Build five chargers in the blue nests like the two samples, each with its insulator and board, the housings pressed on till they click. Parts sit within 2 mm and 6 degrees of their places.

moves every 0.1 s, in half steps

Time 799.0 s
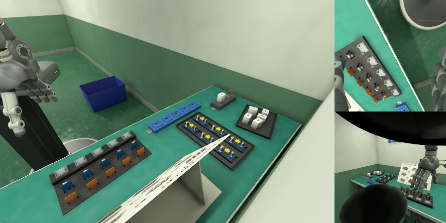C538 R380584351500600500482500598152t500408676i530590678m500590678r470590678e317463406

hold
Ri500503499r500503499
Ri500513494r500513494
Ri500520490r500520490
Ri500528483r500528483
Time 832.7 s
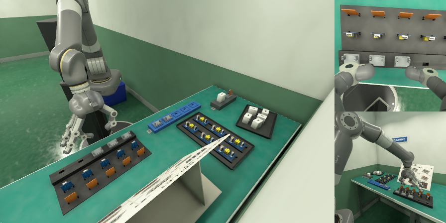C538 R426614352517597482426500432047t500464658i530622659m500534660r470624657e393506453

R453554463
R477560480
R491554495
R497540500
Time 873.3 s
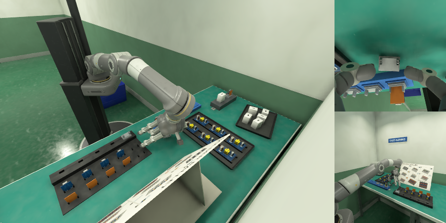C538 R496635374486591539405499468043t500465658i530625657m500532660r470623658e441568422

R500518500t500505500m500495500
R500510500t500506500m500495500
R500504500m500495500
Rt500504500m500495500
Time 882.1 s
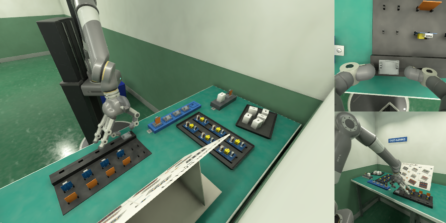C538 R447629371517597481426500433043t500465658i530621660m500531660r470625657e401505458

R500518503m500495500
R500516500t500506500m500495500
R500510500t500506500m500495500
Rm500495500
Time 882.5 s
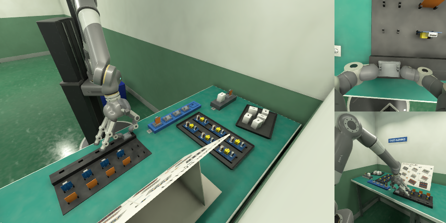C538 R447632371517597481426500433031t500471658i530621660m500525660r470625657e402506456

Rt500504500m500495500
R500500500m500495500
Rt500499499m500499499
Rt500500499i500502498m500496498r500497502
R500496500t500502498i500498502m500495497r500493506
R500474500i500495504r500493506
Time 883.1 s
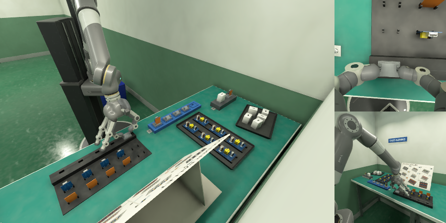C538 R447632371517597481426500433028t500471658i530620662m500523660r470622659e402506456

R501448502t500504498i500494505m500495498r500492506
R507426505i500494504r500492506
R517418515i500495504r500492506
R546432535i500496503m500494498r500492505
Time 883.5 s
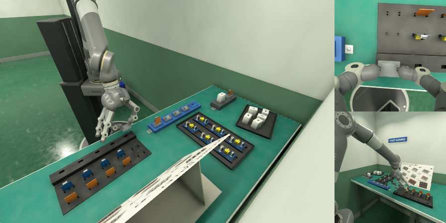C538 R449617373518597481426500433028t500471658i530613667m500523660r470612667e398503464

R576454557501502502500i500495503r500492505
R595478568i500499501r500492504
R599494572r500493504
R598500575500500500500i500498501
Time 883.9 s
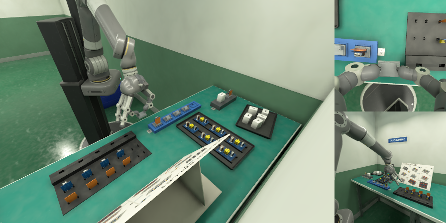C538 R468611387517597481425500434028t500471658i530611668m500523660r470603672e401502470

R598502575i500499500
R597502573
R597500573502502499500i500497502
R598500575i500494503
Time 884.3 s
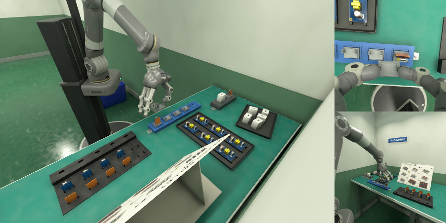C538 R490611404516597481424500434028t500471658i530609669m500523660r470600674e408503473

R598500575e539512504
R598500575499500498500
R597500573i500497502
R598500575
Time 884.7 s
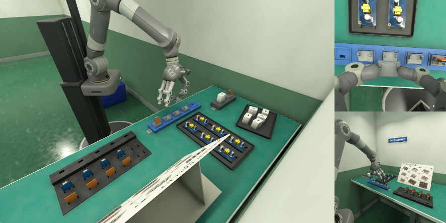C538 R512611421516597481424500435028t500471658i530602673m500523660r470600674e419507475

R597502571
R591512568500502497500
R579526560
R557544542
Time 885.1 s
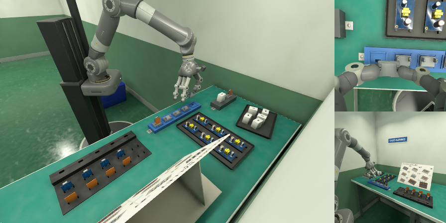C538 R532614436517597480423500436028t500471658i530600674m500523660r470600674e432514478

R532558523
R513552510
R502540503
R499522498
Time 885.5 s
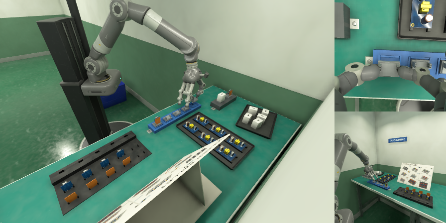C538 R537625439517597480424500436028t500471658i530600674m500523660r470600674e439518479

hold
hold
hold
R500500500
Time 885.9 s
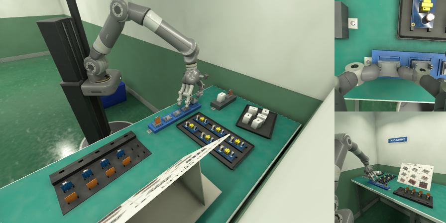C538 R537626439517597480424501435028t500471658i530600674m500523660r470600674e439518478

R500502500500500503500
R500504500501502504500
R500508500
R500508500501500502500
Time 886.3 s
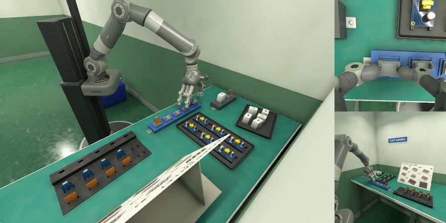C538 R537628439515597481423499436028t500471658i530600674m500523660r470600674e440519478

R500508500
R500508500
R500510500e499502493
R500510500
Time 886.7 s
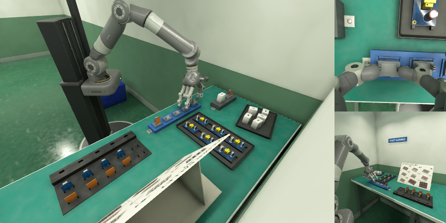C538 R537630439515597481423499436028t500471658i530600674m500523660r470600674e441520477

R499510498
R498510501
R498508501
R500508500
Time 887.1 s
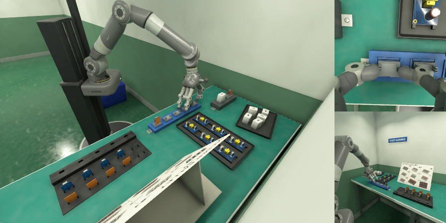C538 R536632439515597481423499436028t500471658i530600674m500523660r470600674e441520477

R501510502
R500510500
hold
hold
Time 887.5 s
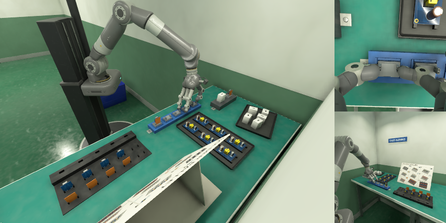C538 R537633439515597481423499436028t500471658i530600674m500523660r470600674e442521477

hold
R500500500t500502500m500497499
Rt500500501m500499500
Rt500498500m500502500
Rt500497500m500503500
R500498500t500496499m500504500
Rt500499500i500510494m500505500r500510494
Ri500516490r500516490
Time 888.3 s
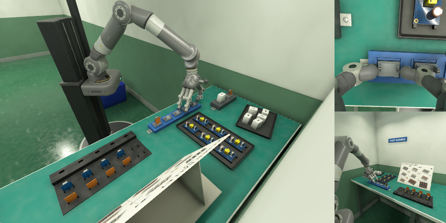C538 R536633439515597481423499436035t500468658i530602673m500526661r470602673e442521477

Rt500501500i500519487r500516490
R500486500t500495500i500513490m500506500r500513491
R500460500i500509492r500509492
R496434495i500506495r500507494
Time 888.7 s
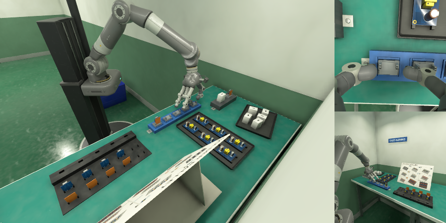C538 R537629439515597481423499436043t500466658i530620660m500532661r470620661e440520477

R486418486t500498500
R468422464497500500500
R443442435
R425468416499498498500
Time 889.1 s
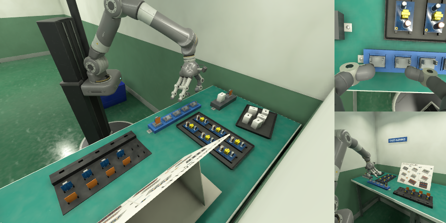C538 R529613431516597480423499436046t500464658i530625657m500534661r470625657e431513477

R419486408
R418498410
R416500408497500500500
R415500407
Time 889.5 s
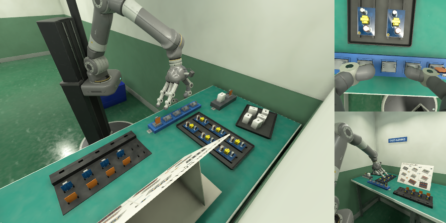C538 R511611410517596479424499435046t500464658i530625657m500534661r470625657e420508472

R416498408497500500500e462490472
R418500407497500500500
R417500405497500500500
R416500408496500498500
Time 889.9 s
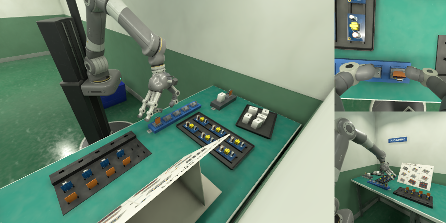C538 R492611389518596477424499434046t500464658i530625657m500534661r470625657e412506466

R416500408
R416500408499500498500
R418500407496500498500
R418500407496500498500
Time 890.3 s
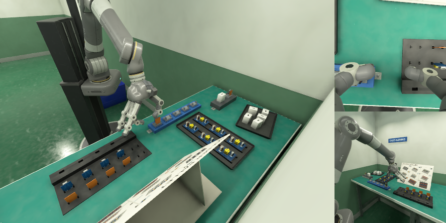C538 R474611368520595475425498434046t500464658i530625657m500534661r470625657e407506459

R416500408
R415500407497498500500
R416500408496498498500
R416500408e472518448
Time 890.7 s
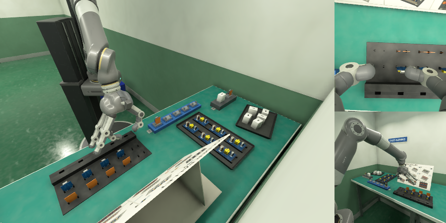C538 R455611348521594474426498433046t500464658i530625657m500534661r470625657e403509450

R418500407496500498500
R417500405
R416500408496500498500
R416500408
